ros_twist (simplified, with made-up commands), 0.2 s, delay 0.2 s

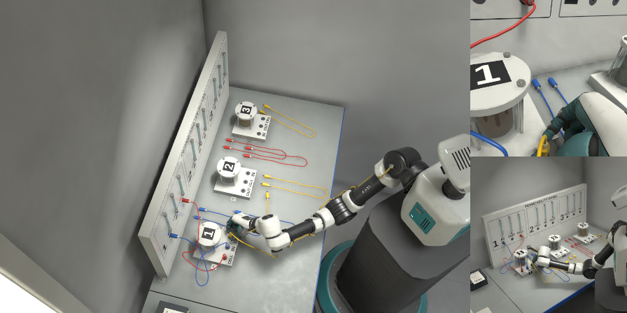R 589 -394 59, 48 1 -88, 2 -100 1, 10, tips 20 30 124, 16 65 125, 6 45 63, -10 42 57, -22 41 51. Base. Camera 909 232 1762, -26 -47 -85, -86 50 -1

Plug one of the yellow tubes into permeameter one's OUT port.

twist: {linear: {x: -0.002, y: -0.003, z: 0.009}, angular: {x: -0.01, y: 0.03, z: -0.03}}
gripper: {position: 0.016}
thumb: {thumb_x: -0.006, thumb_y: 0.005, thumb_z: 0.001}
index: {index_x: 0.000, index_y: 0.000, index_z: 0.000}
middle: {middle_x: 0.000, middle_y: -0.003, middle_z: 0.008}
ring: {ring_x: 0.000, ring_y: 0.000, ring_z: 0.000}
little: {little_x: 0.000, little_y: -0.005, little_z: 0.000}
cmd_vel: {linear: {x: 0.000, y: 0.000}, angular: {z: 0.00}}
